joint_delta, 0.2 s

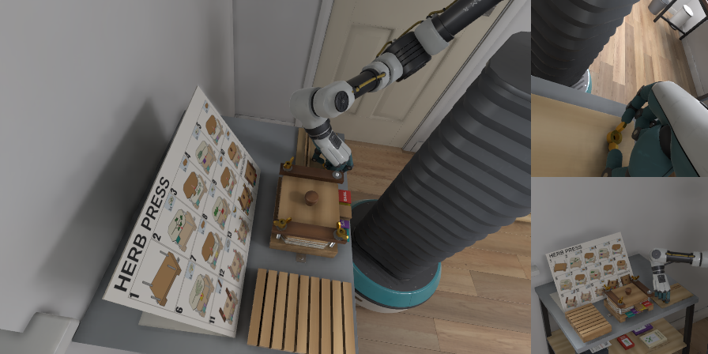R joints 8 26 84 61 -104 -104, 340 -313 19, 0 -1 -100, -30 96 -1, 21, tips 17 22 106, 17 71 107, 6 44 68, -10 41 60, -21 40 55. Torso joints 460. Base. Camera 841 -142 608, -46 -37 -80, -70 71 8

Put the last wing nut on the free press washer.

R500500499500500499485t501508498i501492498m500500498r500500498l500500498 B500500500
